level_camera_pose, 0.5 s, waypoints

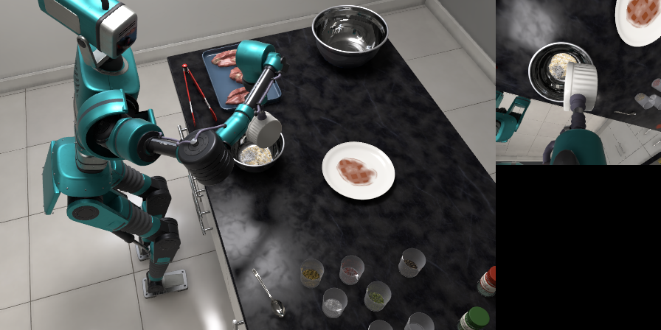R 15 922 841, 11 98 -14, 84 -17 -51, 0. Camera 1105, -2 80 60, 100 2 0
R504730460511598486584483449000

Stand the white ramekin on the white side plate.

R522730451488591541558540429000
